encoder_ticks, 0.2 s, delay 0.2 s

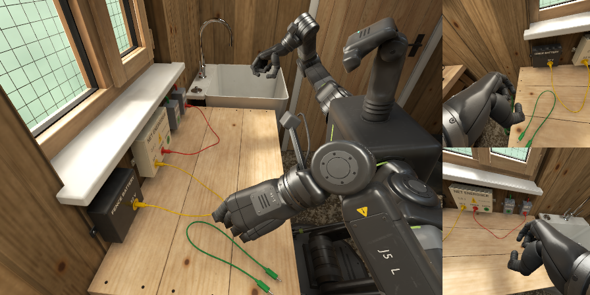R joints 130 82 -60 131 101 -104 83, 341 -298 302, 16 33 -93, 91 -42 0, 13, tips 17 27 107, 17 66 108, 6 44 74, -10 40 66, -22 39 59. L joints 109 79 -53 129 88 -95 80, 409 303 261, 16 -34 -93, -91 -42 0, 13, tips 17 -27 107, 17 -66 107, 7 -43 74, -10 -40 66, -22 -39 59. Torso joints 173. Base. Camera 415 573 641, 8 -78 -62, -100 -10 -1
3532,2980,1360,3538,3196,868,2990,13,17,27,107,17,66,108,6,44,74,-10,40,66,-22,39,59,3285,2952,1440,3510,3048,964,2959,13,17,-27,107,17,-66,107,7,-43,74,-10,-40,66,-22,-39,59,173,0,0,2048

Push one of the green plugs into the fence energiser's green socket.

3531,2980,1359,3538,3195,870,2989,13,17,27,106,18,67,108,6,44,74,-10,40,66,-21,39,58,3283,2952,1439,3507,3051,968,2952,13,18,-27,107,17,-66,107,7,-44,73,-10,-40,65,-22,-40,59,173,-33,-48,2147
